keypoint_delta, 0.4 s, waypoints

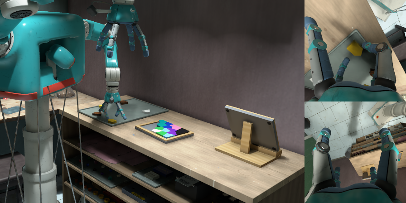R -77 172 1080, 0 100 0, 36 0 93, 126, tips 0 -73 123, 72 0 123, 0 72 123, -72 0 123. L -174 632 1863, 1 100 -1, -66 0 -76, 47, tips 0 30 123, 93 0 111, 0 -30 123, -91 0 113. Base. Camera 676, 1 28 96, 100 -5 0

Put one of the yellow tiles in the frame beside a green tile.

R500500500 L501506502502500504496500497t500500500i503500497m500500500r497500497 B500500500
